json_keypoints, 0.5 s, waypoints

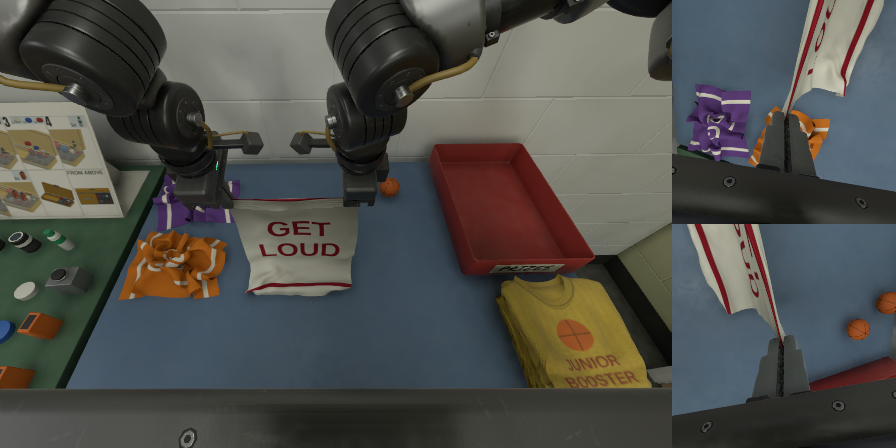R 458 -33 1046, 22 1 -97, 97 3 22, 3. L 452 200 1047, 23 0 -97, -97 -3 -23, 2. Base. Head 0 54. Camera 123 0 1429, 58 0 -81, 0 -100 0
{"right": {"points": [430.9, -33.5, 1162.7, 446.6, -33.0, 1043.2, 468.9, -32.4, 1048.3]}, "left": {"points": [425.0, 199.5, 1163.5, 441.0, 199.4, 1044.0, 462.9, 200.0, 1049.1]}, "base": [0.0, 0.0, 0.000], "head": [-0.001, 0.949]}

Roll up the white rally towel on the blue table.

{"right": {"points": [473.5, -33.5, 1103.6, 499.9, -32.8, 985.9, 523.8, -32.1, 993.9]}, "left": {"points": [467.0, 202.0, 1103.6, 495.7, 202.4, 986.6, 515.2, 202.9, 993.2]}, "base": [-0.2, 0.0, 0.000], "head": [-0.002, 0.949]}
